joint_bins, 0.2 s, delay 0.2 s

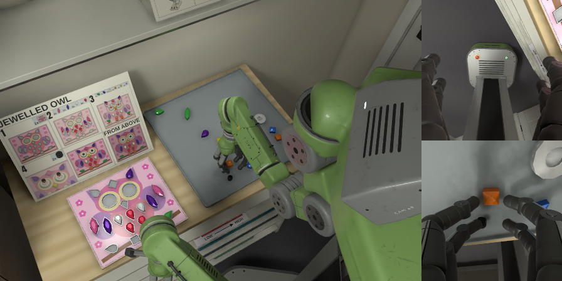R joints 54 -42 67 74 126 143 -137, 232 -396 32, -9 18 -98, -89 -45 0, 29, tips 18 -23 147, 18 23 147, -18 23 147, -18 -23 147. L joints -32 -34 87 56 124 142 -114, 388 6 135, 0 0 -100, 0 -100 0, 126, tips 18 74 147, 18 -74 147, -18 -74 147, -18 74 147. Torso joints 741. Base. Camera 291 284 1224, 2 -54 -84, -99 -11 5

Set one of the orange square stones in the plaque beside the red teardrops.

128 128 128 128 128 128 128 59 128 128 128 128 128 128 128 128 128 128 128 128 128 128 128 128 128 128 128 255 128 128 128 128 128 128 128 128 128 128 128 128 128 128 128 128
